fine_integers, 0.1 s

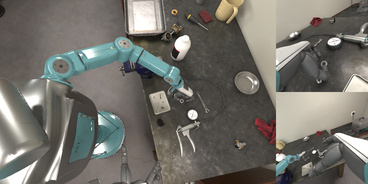R 387 -33 417, 14 78 -61, 95 -28 -14, 96, tips 15 -12 123, 21 106 124, 4 106 125. L 616 256 15, 0 -38 -93, -100 1 0, 22, tips 16 -21 106, 17 -73 108, 6 -44 75. Camera 372 35 939, -3 26 -97, 99 10 0
38688,-3318,41732,-19375,-13556,-8307,9600,1502,-1199,12308,2122,10561,12426,404,10631,12534,61610,25605,1457,19939,-20211,3942,2245,1641,-2079,10647,1660,-7288,10756,587,-4362,7466

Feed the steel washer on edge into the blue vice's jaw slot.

38680,-3312,41739,-19374,-13557,-8307,9600,1500,-1198,12309,2123,10560,12426,403,10630,12534,61603,25702,1056,19950,-20210,3943,2270,1624,-2118,10668,1631,-7215,10747,636,-4362,7458
